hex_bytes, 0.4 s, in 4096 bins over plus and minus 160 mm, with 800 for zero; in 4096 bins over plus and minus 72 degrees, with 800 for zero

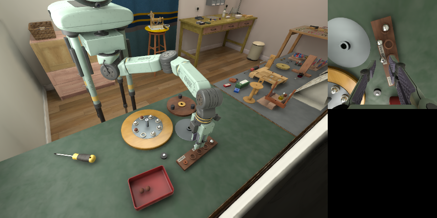R 160 555 402, 0 100 0, 39 0 -92, 34. Base. Camera 619, 1 67 74, 100 -2 0

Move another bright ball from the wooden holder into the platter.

8028048FB800800800B83800800800
